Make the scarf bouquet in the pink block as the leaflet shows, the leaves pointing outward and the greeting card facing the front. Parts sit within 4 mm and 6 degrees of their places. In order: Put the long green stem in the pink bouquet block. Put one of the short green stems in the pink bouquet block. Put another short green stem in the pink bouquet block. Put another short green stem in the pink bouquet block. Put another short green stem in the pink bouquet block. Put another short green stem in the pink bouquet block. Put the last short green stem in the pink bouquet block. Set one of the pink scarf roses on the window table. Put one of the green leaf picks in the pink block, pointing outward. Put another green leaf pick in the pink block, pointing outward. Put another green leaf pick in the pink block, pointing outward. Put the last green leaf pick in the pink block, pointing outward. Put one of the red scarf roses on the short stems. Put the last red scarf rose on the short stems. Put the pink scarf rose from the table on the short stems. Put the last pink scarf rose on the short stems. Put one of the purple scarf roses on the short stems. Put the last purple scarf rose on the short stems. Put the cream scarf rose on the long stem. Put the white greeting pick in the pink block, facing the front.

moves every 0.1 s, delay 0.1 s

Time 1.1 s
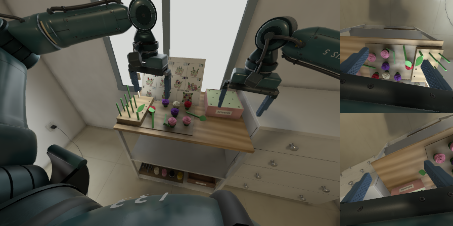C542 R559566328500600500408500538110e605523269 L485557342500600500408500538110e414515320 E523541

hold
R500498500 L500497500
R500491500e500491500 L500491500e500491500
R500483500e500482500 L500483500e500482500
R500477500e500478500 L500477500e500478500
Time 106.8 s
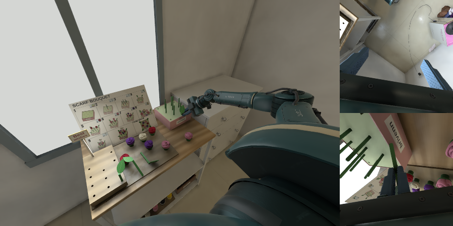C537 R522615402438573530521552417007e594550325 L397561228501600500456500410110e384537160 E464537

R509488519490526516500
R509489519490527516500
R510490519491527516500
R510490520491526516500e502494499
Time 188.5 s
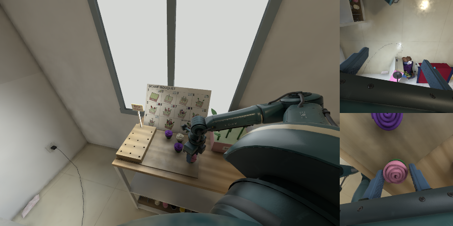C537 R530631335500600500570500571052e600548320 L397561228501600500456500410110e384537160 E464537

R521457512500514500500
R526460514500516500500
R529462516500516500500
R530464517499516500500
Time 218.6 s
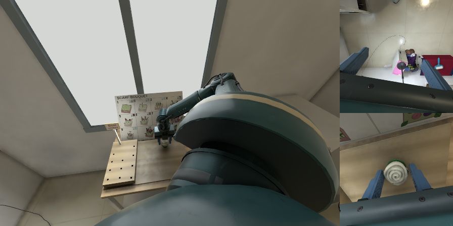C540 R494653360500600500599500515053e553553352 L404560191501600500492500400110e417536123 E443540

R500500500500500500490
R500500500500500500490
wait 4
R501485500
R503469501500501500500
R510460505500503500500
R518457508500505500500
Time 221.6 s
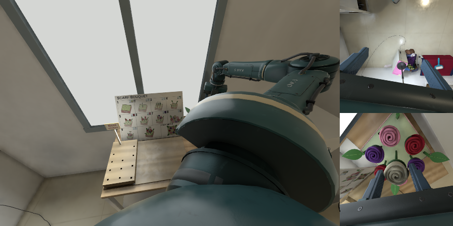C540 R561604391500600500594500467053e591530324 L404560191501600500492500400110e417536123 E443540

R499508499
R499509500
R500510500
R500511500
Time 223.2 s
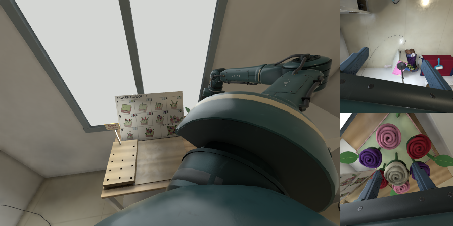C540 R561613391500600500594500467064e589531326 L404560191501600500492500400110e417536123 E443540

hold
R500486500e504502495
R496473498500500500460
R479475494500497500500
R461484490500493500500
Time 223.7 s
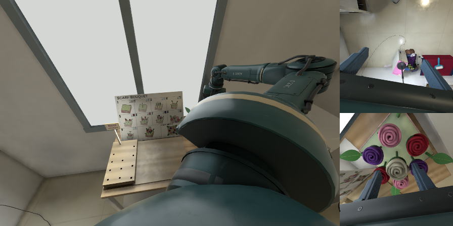C540 R559606390500600500594500467054e591531325 L404560191501600500492500400110e417536123 E443540

R451491489500486500500
R449495488500480500500
R449497488500476500500
R449498488499475500500
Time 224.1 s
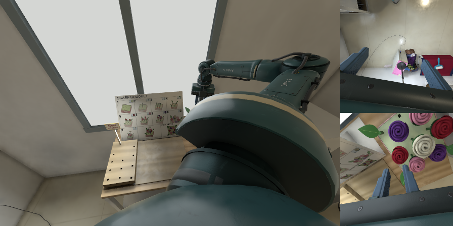C540 R538602385500600501600500491024e586532331 L404561191501600500492500400110e417536123 E443540

R448498488499474500500
R448498487500474500500
R449498487500474500500
R449498487500474501500
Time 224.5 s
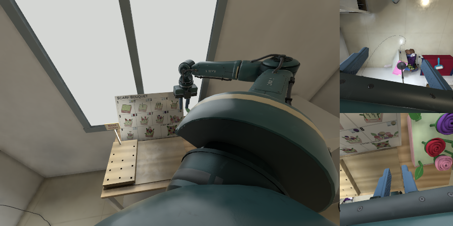C540 R515601379501600500595499531024e576536340 L404561191501600500492500400110e417536123 E443540

R449499487500473501500
R449499488500473500500
R449498488500474500500
R449498487500474500500
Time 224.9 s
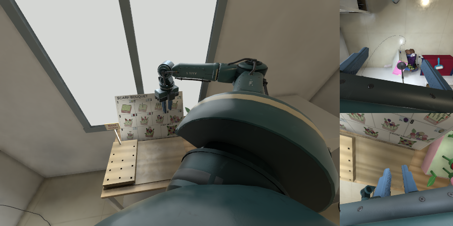C540 R492600374500600500575500567024e561542350 L404561191501600500492500400110e417536123 E443540

R449498487500474500500e457508516
R449498488500474500500
R449498488500474501500
R449499487500474501500
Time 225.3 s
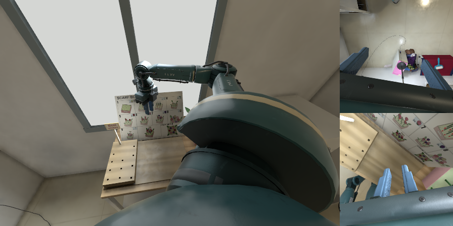C540 R469599368500600500542500591024e541546356 L404560191501600500492500400110e417536123 E443540

R449499488500474500500
R449499488500474500500
R449500487500477500500
R450501487501480501500
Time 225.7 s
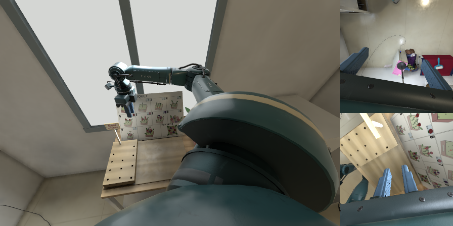C540 R447599363501600500504500600024e518548356 L404560191501600500492500400110e417536123 E443540

R455503489501486501500
R462505491500493501500
R475510494500497500500
R487514497
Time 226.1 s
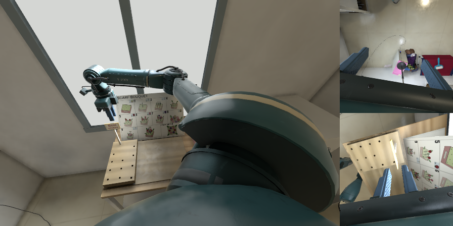C540 R428601358500600500485500599024e502549352 L404560191501600500492500400110e417536123 E443540

R495511499
hold
hold
hold
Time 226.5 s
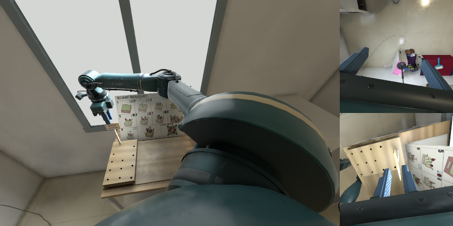C540 R426604358500600500485500599024e501550351 L404560191501600500492500400110e417536123 E443540

R502507501500500501500
R503515502
R503520501
R501521501
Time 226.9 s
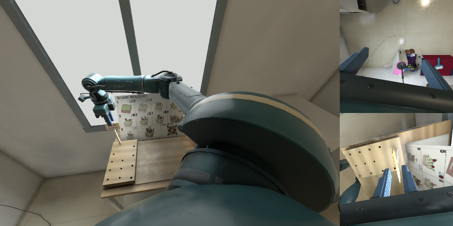C540 R427610358499600500485500599024e502553351 L404560191501600500492500400110e417536123 E443540

R500519500
R499513500
R500507500
hold
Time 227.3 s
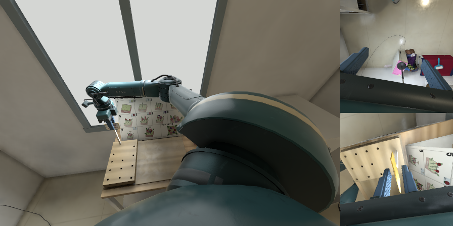C540 R427616358500600500485500599024e502555351 L404560191501600500492500400110e417536123 E443540

hold
R500500500500500500476
hold
hold
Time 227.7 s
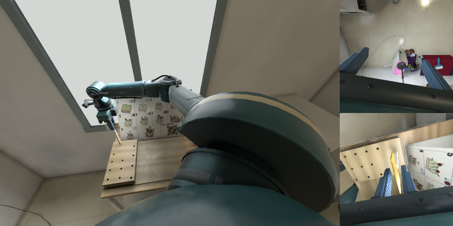C540 R427616358500600500485500599012e502555351 L404560191501600500492500400110e417536123 E443540

hold
hold
hold
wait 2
R500485500
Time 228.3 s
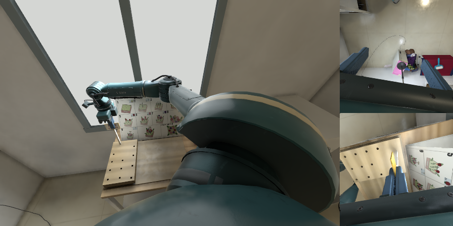C540 R427616358500600500485500599001e502555351 L404560191501600500492500400110e417536123 E443540

R501469500
R508459503
R517457507
R530462513
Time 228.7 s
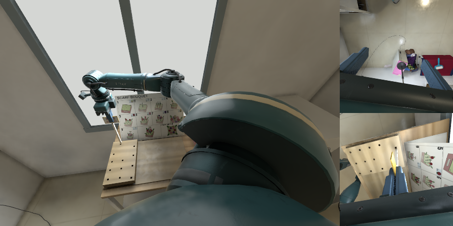C540 R431599360499600500485500599001e506549353 L404560191501600500492500400110e417536123 E443540

R540471516
R545478518
R547481520500499500500
R548484520
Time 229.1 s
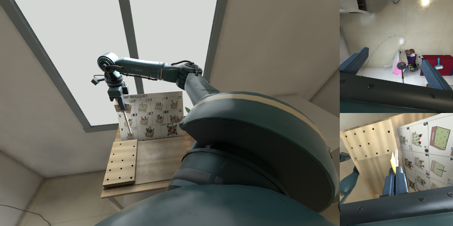C540 R452587369499600501484499599001e524544357 L404560191501600500492500400110e417536123 E443540

R548485520
R549486520
R549486520
R549487520
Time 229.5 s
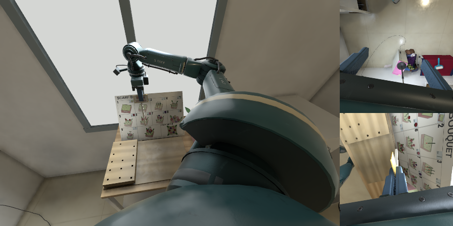C540 R471582376499600501484499599001e543542355 L404560191501600500492500400110e417536123 E443540

R548487520
R548486520
R549486520
R549486520500499500500
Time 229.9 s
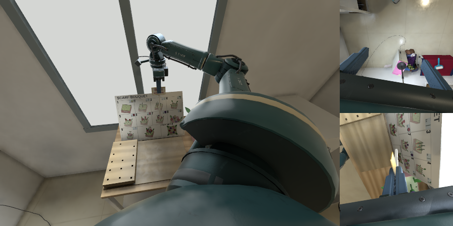C540 R493576385499600500484499599001e558540351 L404560191501600500492500400110e417536123 E443540

R548486520
R548486520
R549486520500500499500
R549487520
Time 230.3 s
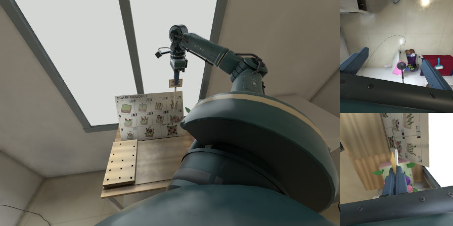C540 R515570394499600500483500599001e568538346 L404560191501600500492500400110e417536123 E443540

R548487520
R548487520
R549489520
R549492520
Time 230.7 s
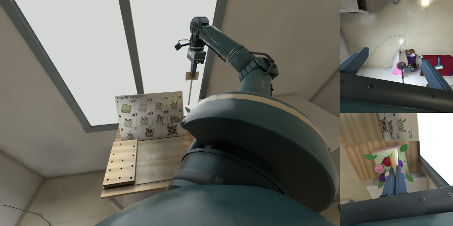C540 R536564403499600500483500599001e572537343 L404560191501600500492500400110e417536123 E443540

R548496520500499500500
R543510518
R535525515e506502497
R520539509e510503493
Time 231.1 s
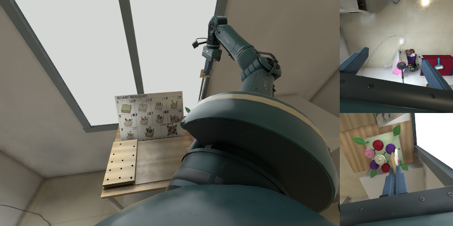C540 R555568411499600499482501598001e574537342 L404560191501600500492500400110e417536123 E443540

R505548504501500499500e512502492
R500548501e510502493
R500543500e506502496
R500534500
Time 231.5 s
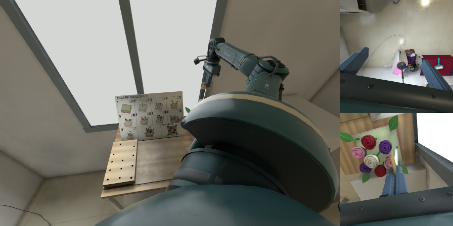C540 R557589412500600500482500598001e577538339 L404560191501600500492500400110e417536123 E443540

R500525500
R500513500
hold
hold
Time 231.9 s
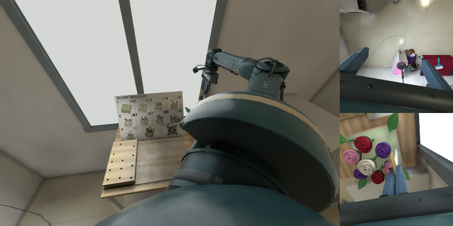C540 R557596412500600500482500598001e577539339 L404560191501600500492500400110e417536123 E443540

R501503501
R503507502
R502509501
R500510500
R499514500
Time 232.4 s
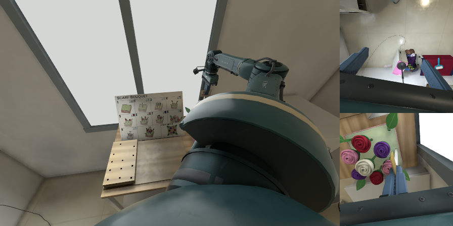C540 R558599412500600500482500598001e577539340 L404560191501600500492500400110e417536123 E443540

R500518500
R500520500
R500519500
R500514500
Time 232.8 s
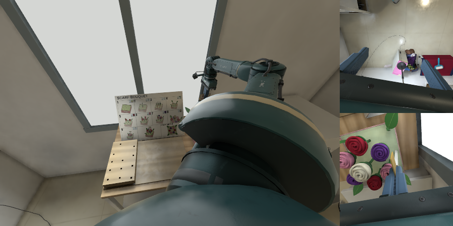C540 R557607412500600500482500598001e576539340 L404560191501600500492500400110e417536123 E443540

R500509500
R500504500
R500502500
hold
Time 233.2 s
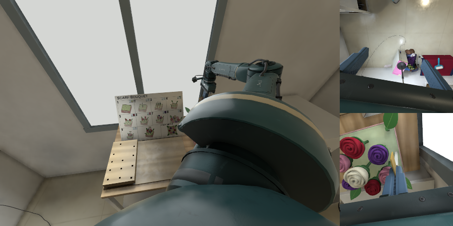C540 R558610412500600500482500598001e576539341 L404560191501600500492500400110e417536123 E443540

hold
R500502500500500500513
hold
hold
hold
